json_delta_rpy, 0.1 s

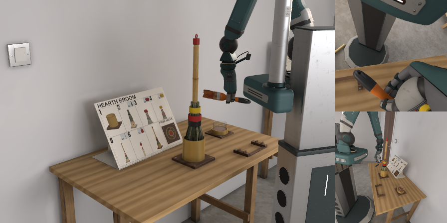R 289 173 286, 55 -23 -80, -75 29 -60, 11, tips 15 31 124, 21 57 125, 4 58 124. Base. Camera -1152 855 719, 92 -26 -30, -27 -96 0

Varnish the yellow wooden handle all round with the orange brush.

{"arm": {"position": {"x": 12.8, "y": -6.0, "z": -8.0}, "rotation": {"roll": -1.1, "pitch": 0.7, "yaw": -5.6}, "grip": 0.00}}
